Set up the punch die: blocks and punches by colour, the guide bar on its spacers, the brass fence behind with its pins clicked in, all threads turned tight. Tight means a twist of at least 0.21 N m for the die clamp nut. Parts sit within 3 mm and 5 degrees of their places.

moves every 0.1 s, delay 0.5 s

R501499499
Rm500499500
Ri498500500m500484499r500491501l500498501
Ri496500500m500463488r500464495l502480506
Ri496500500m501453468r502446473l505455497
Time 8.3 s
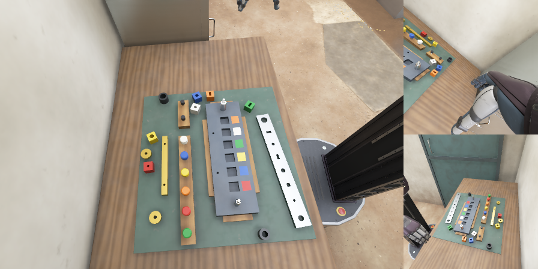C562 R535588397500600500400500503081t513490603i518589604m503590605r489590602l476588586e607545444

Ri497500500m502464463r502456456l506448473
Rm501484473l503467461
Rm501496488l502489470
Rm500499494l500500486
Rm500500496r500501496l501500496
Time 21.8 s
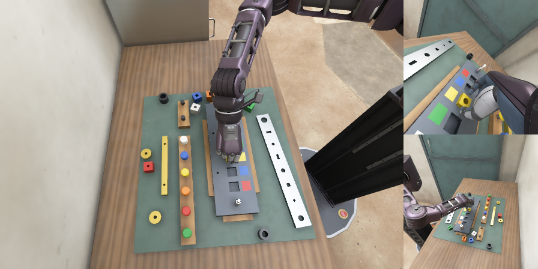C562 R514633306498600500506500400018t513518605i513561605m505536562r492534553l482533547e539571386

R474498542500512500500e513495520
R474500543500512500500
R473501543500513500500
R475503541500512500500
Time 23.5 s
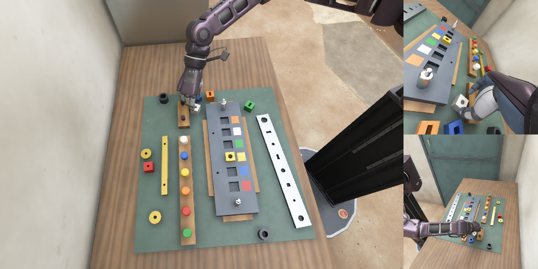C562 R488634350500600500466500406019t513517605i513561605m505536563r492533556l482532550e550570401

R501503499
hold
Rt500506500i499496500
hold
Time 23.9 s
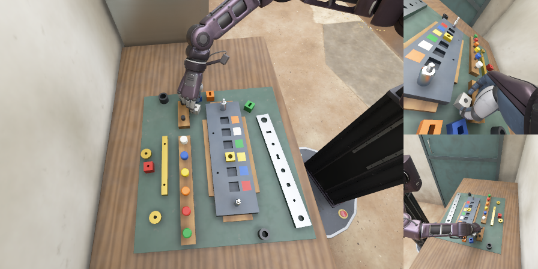C562 R488639350500600500466500406019t513517605i513561605m505536563r492533556l482532550e550572400

Ri500496500
Rt500505500i500495500
Rt500504499i501496499
Rt501508498i501492498m500500498r500500498l500501498
Rt501512496i502488496m500500497l501500498
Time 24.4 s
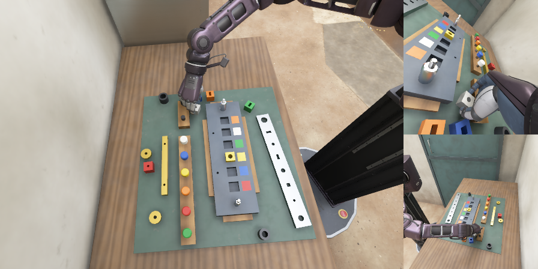C562 R488640350500600500466500406018t513518605i513560605m505536563r492533556l482532550e549573400

R501497499i501489497r500500497l501500498
R501493499t501512497i501488497m500500497l501500498
R502486498500498499500m500500497r500500498l500500498
R505481496499496499500r500500498l500500498
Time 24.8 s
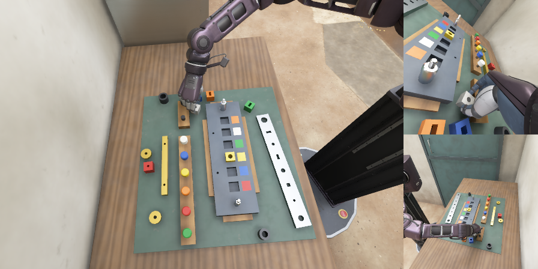C562 R488640350500600500466500406012t513522605i513558605m505536562r492533556l482532550e549573400

R511477490497493499500i502488497m500500497r500500498l500500498
R518476484496491498500e502490504
R525479477495488496500m500500497r500500498l500500498
R530485472495485496500
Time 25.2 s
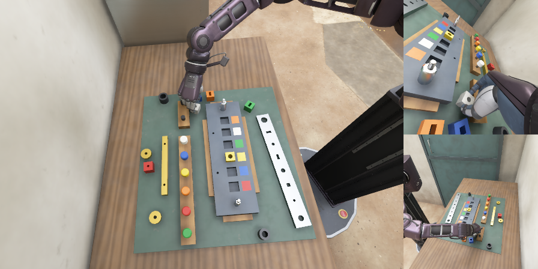C562 R488639350500600500466500406011t513523604i512557605m505536559r492533553l483533547e549572400

R534492469495484496500
R533497469495485495500m500501499r499501498l500501499
R529503473496488495500
R525508477497490496500
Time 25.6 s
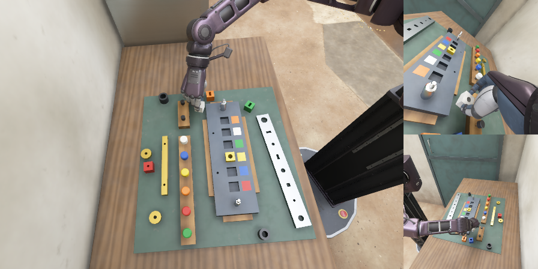C562 R493630345502600496477497403011t513523605i513557605m506536555r492533550l483533545e550570401

R518511484498493498500
R510511491498496499500
R504507496499498499500
hold
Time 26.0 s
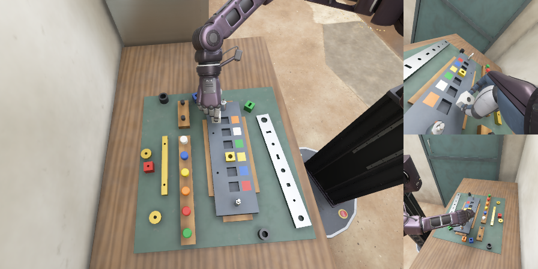C562 R506627333510599490497490400011t513523605i513557605m506537553r492534548l482533544e549569400

R501500499
hold
hold
R501501500
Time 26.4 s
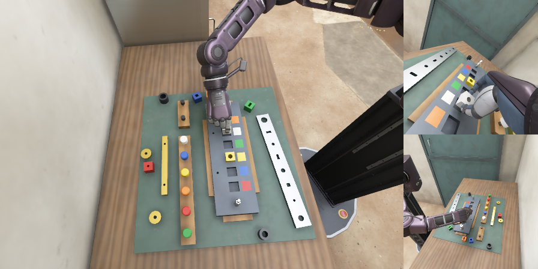C562 R512632327514598488506487401011t513523605i513557605m506537553r491534548l482534543e548572398

R501503500499499500500
R501504500
R500503500
R499501501
R499500501501500501500
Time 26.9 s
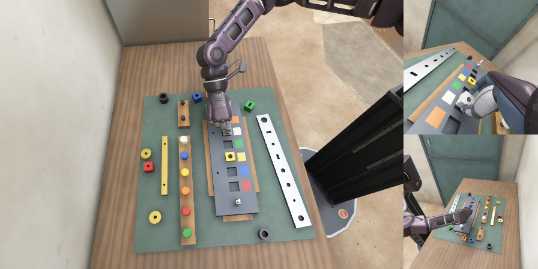C562 R512632327514598488506487401011t513523605i513557605m506537553r491534548l482534543e547573398

R501500500504500505500
R503500498506500508500
R504501497508500510500
R504502497508500509500e500491502
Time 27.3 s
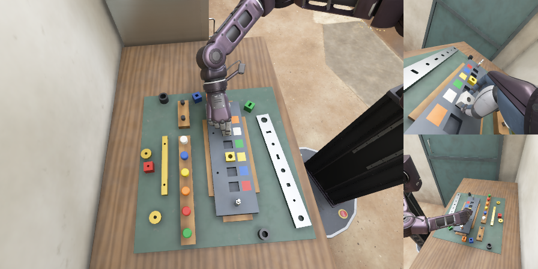C562 R511634327514598487507486401011t513523605i513557605m506537553r491534548l482534543e547574397

R504503497505500506500
R503503498
R502504499
R501504499
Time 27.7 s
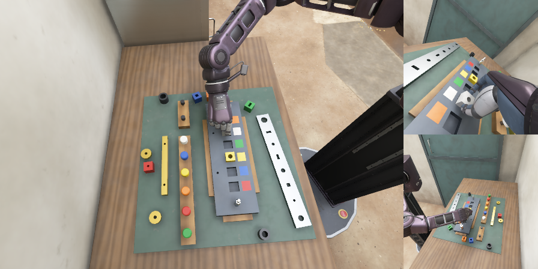C562 R511635327507600493508493401011t513523605i513557605m506537553r491534548l482534543e547573398

R501503499
hold
hold
hold
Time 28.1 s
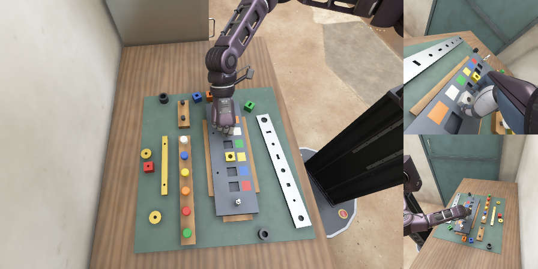C562 R512636326500600500508500400011t513523605i513557605m506537553r491534548l482534543e547571398

Rt501506499i501494499r500501500
Rt500499500i500499500r500500499
Rt500498500i500502500r500499500
Rt500497500i500503500r500499500
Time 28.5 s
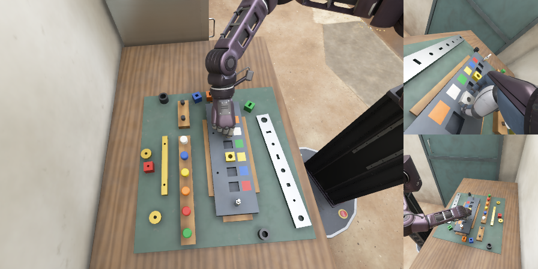C562 R512637326500600500508500400011t513523605i513557605m506537553r491534548l482534543e547571397

hold
Ri500501500r500501500
Rt500498500m500499504r500500502l500500502
Rm500499506r500500504l500499503
Rt500499500m500499506l499501504
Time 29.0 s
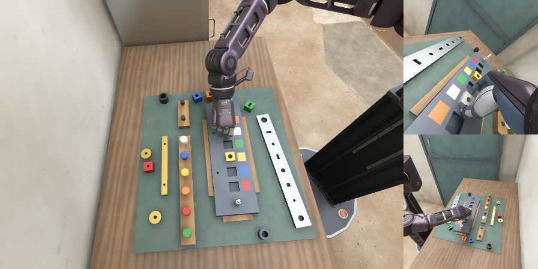C562 R512637326500600500508500400015t513521605i513559605m506537553r492534548l482534543e547571397

Rm500500505l500499504
R501498499r500501503
R501495499l501499502
R501492499m500500501r500500503
R501490500
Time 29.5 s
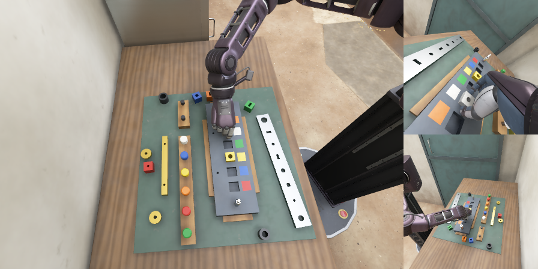C562 R512637326500600500508500400017t513519605i513560605m506536557r492534550l482533545e547571397

R498488498500502500500t500499500i500501500l500500501
R492487494500507500500
R485488490500512500500
R478491487500516500500
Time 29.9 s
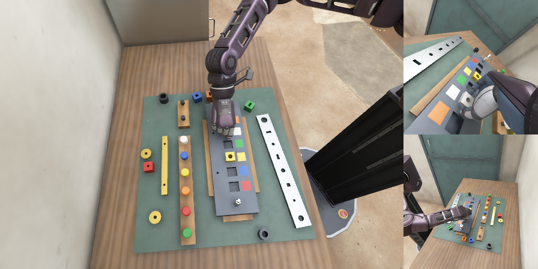C562 R512636326500600500508500400017t513519605i513560605m506536561r492534553l482533549e547571398

R474492486500518500500
R474494486500518501500
R476495487500519501500
R476496487500519501500e491494486
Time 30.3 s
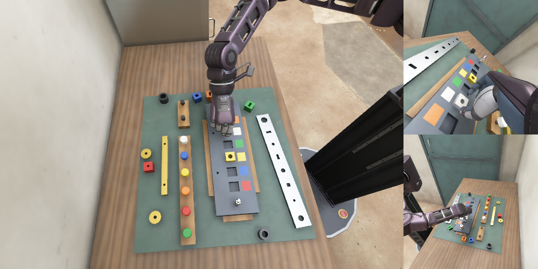C562 R510632326500600499504499400018t513518605i513561605m506536562r492534555l482533550e547570398

R478497487500519500500
R478498487500519500500
R478499488500519501500
R478499488500519501500
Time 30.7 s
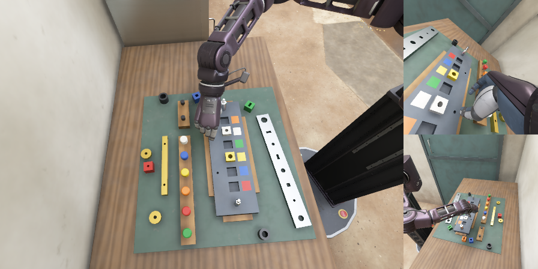C562 R500629321500600500480500402018t513518605i513561605m506536562r492534555l482533550e544569393

R479499488500519501500
R479499488500519500500
R479500488500520500500
R479501488500520501500
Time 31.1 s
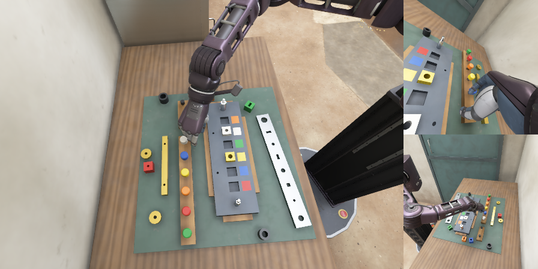C562 R490628316501600500454500411018t513518605i513561605m506536562r492534555l482533550e540567387

R479502488501519501500e493499476
R478502488500519500500e493499473
R477502487500519500500
R476503487500520501500
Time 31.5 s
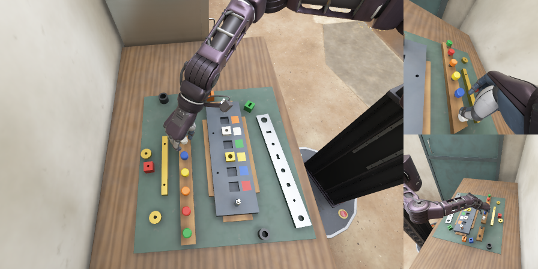C562 R481628312500600500432500426018t513518605i513561605m506536562r492534555l482533550e536566380

R476505486500519501500
R475507486500519500500
R477509487501517500500
R483511490501514501500
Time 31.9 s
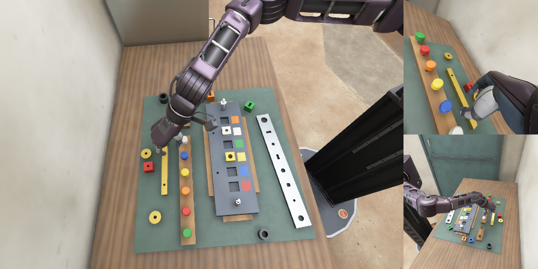C562 R471629307500600500415500448018t513518605i513561605m506536562r492534555l482533550e532567370

R490509494500509501500
R497505498
hold
R501499500
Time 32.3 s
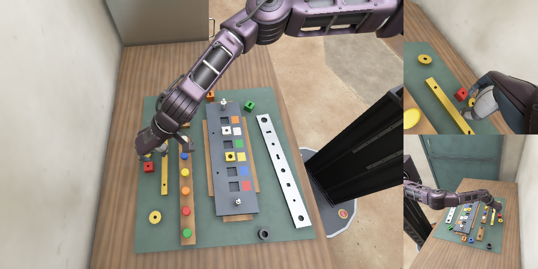C562 R460631302500600500404500473018t513518605i513561605m506536562r492534555l482533550e530570354

hold
hold
R502503499
R502508499
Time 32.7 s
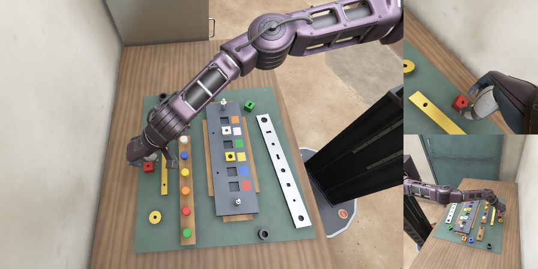C562 R455635299500600500401500487018t513518605i513561605m506536562r492534555l482533550e531574343

R501513499
R501514499
R502509499
hold
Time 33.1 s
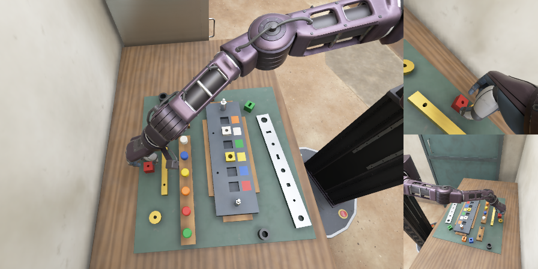C562 R455635299500600500401500486018t513518605i513561605m506536562r492534555l482533550e531574342

hold
R501499500t500506500i500495500
hold
Rt500506500i500495500
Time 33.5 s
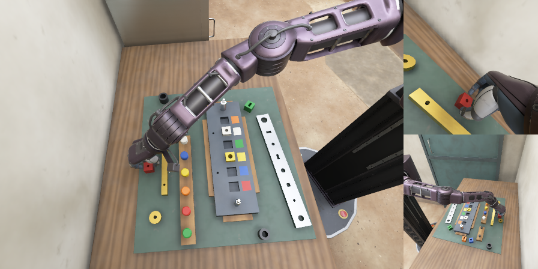C562 R455639299500600500401500486018t513518605i513561605m506536562r492534555l482533550e531577340

Rt500501500i500498500
Rt501505499i501494499
Rt501509497i502490497m500500498r500500498l501500498
Rt501513496i502487496m500500497
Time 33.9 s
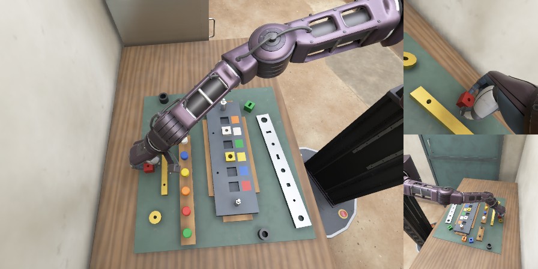C562 R455640299500600500401500486017t513519605i513560605m506536562r492534555l482533550e531577340

R502497500r500500497
R502493499m500500497l501500498
R505486499m500500497r500500498
R510479498499500501500r500500498l500500498
R521474496499501501500m500500497r500500498l500500498e494476526
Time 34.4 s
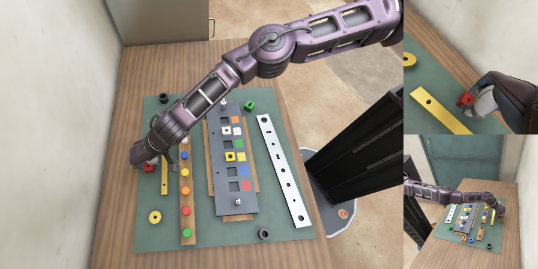C562 R455640299500600500401500486012t513522605i513557605m506536561r492534555l482533550e531577340

R533474494498501502500
R544477492497501502500m500500498r500500498l500501498
R550481490496501502500
R553485489496501502500m500501499r500501498
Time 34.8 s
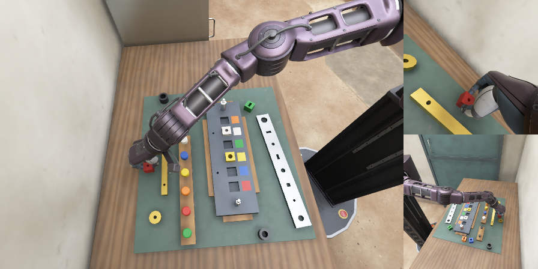C562 R455638299500600500401500486011t513523604i513556605m506536557r492534552l483533547e531576342

R554490489497502502500e501493514
R555495489497502502500e501497509
R555499489497501502500m500501499r500501499l500501499e500500503
R554504489496501502500e500500497
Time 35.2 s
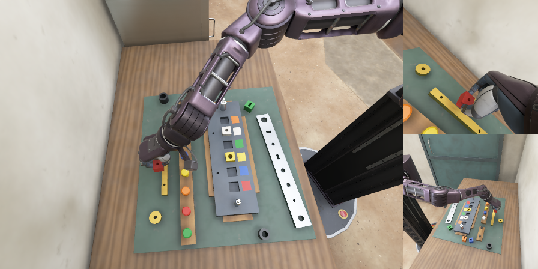C562 R466628297497600497401496488011t513523604i513556605m506536555r492534550l482533545e530567354

R553507489497501502500e498493487
R548510489497501502500e498489480
R540514492498501501500r499501499
R528514494
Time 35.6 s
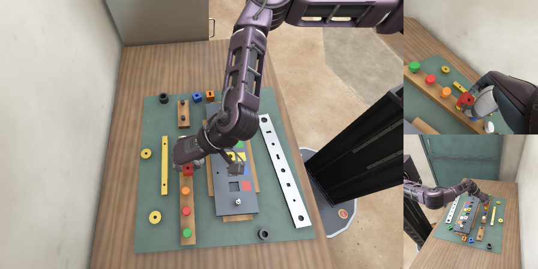C562 R488624292493599492401492490011t513523604i513556605m506537554r492534548l482534544e530564361

R518514497500501500500
R508508499
R503502499500500500500
R501499499
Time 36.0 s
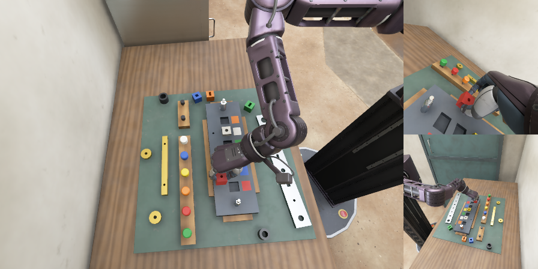C562 R508627287489599488401488492012t513523604i513556605m506538553r492535548l482535543e530562357

hold
hold
R500499500500501501500
R499499499e500498497
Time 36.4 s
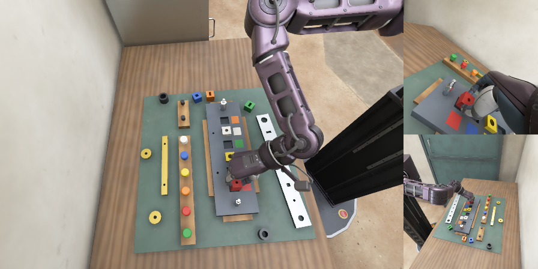C562 R516632285488598487401487494012t513523604i513556605m506538553r491536547l482535543e530565353

R500501499500501501500e500497495
R501503499e500496494
R501504500e500494494
R502503500e500495495
R503501501e500495497
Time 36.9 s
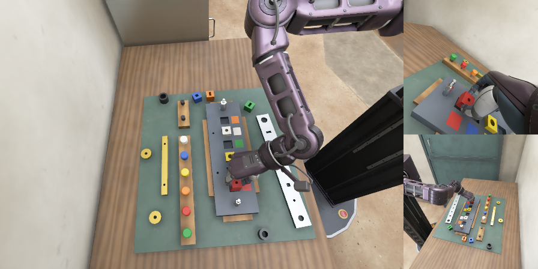C562 R516632285487598486401487494012t513523604i513556605m506538553r491536547l482535543e530566353

R504500502500500499500e500493497
R502500501504500497500
R500500498508500494500e501486488
R499501496510500492500
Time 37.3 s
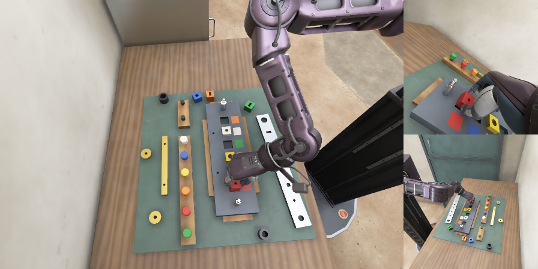C562 R515634285487598487401486495012t513523604i513556605m506538553r491536547l482535543e529564351

R499502496510500492500
R499503497506500495500t502512497
R500503498
R501504499
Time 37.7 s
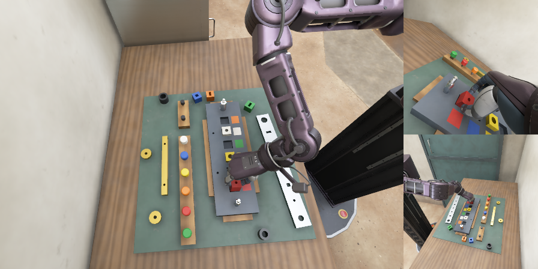C562 R516634285490599490401489494012t513523604i513557605m506538553r491536547l482535543e529561349

R501504499
hold
R501500499
hold
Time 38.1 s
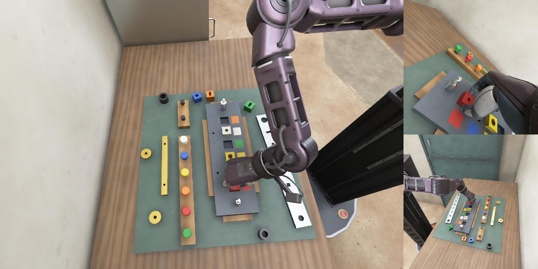C562 R515636284499600500400499494012t513523604i513557605m506538553r491536547l482535543e530558344

hold
Rt501506499i501494499
Rt501500500i500499500
Rt500498500i500502500
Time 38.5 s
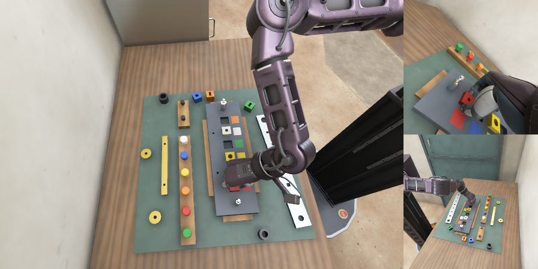C562 R515637284499600500400499494012t513523604i513557605m506538553r491536547l482535543e530559344

Rt500497500i500503500
hold
Rt500498500
R501500500m500499504r500500501l500499503
Rm500498506r500498505
Rt499499500m500499507r500499504l501498503
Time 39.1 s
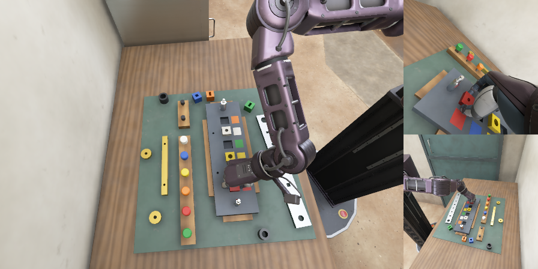C562 R515637284499600500400499494014t514521605i513558605m506538553r491536547l482535543e530559344

Rm500500505r500498504l501499504
R501498499m500500504r500499504
R501495499r500500504
R501492499i499500500r500500502l500500501
R502490500r500500501l500500501
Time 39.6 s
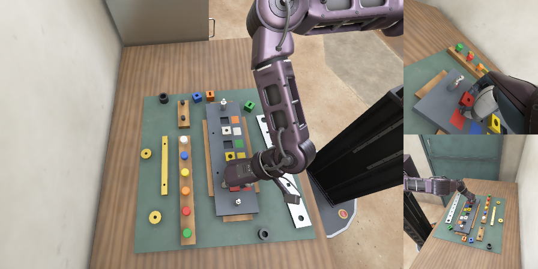C562 R515637284499600500400499494017t513519604i513560605m506537556r491535549l482534545e530559344

R503485499500499500500t500499500i500501500r500500501
R503479497500497500500e501484502
R506473490500493500500e503473496
R513468481500489500500e506466489
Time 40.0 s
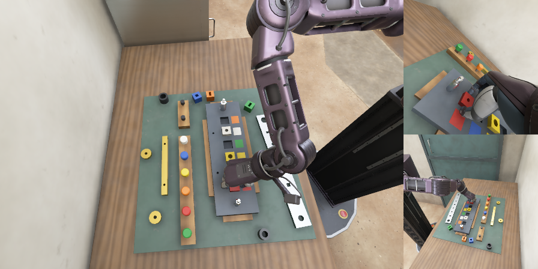C562 R515637284499600500400499494017t513518605i513560605m506536562r491533554l482533549e530559344

R520470471501485500500e507472483
R525478462501483500500e507483477
R527494457500482499500e506497471
R527511457500481499500e505513468
